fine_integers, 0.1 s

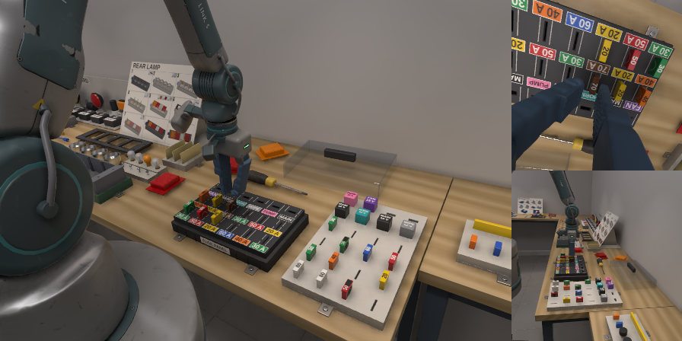R 460 -63 82, 2 6 -100, 37 93 6, 18. Base. Camera -175 -318 504, 84 24 -49, 23 -97 -9
46035,-6255,8239,5901,30726,980,1841,0,0,0

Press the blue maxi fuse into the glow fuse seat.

44812,-10111,9640,5910,30768,990,1843,-2,0,1
